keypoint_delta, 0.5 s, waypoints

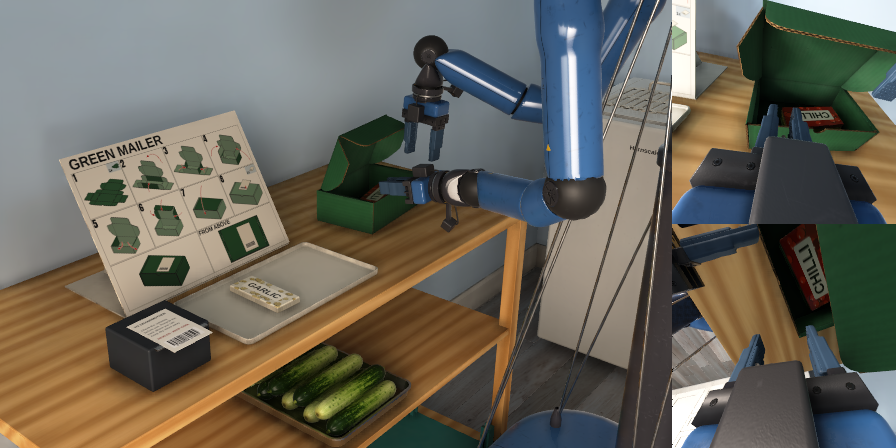R 195 587 1800, -4 100 1, -72 -4 69, 59. L 116 630 1691, -75 21 62, 64 0 77, 19. Base. Camera 731, 0 39 92, 100 0 0

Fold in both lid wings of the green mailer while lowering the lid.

R606497570344470503417451480 L445430448543559507520548504 B500500500
